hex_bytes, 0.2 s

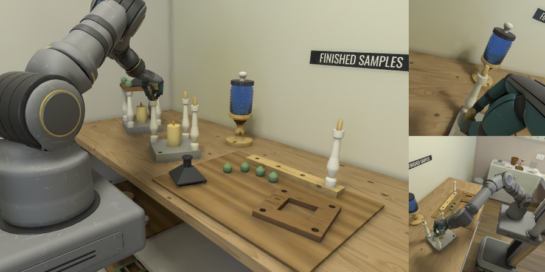R -171 187 1028, -7 91 40, 98 -1 19, 3, tips 13 27 104, 13 49 105, 6 37 59. Base. Camera 1199, 1 30 95, 100 -2 0

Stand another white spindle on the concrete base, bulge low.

81D8007A3800800800F967FE7E480780181C80A800800800800800800
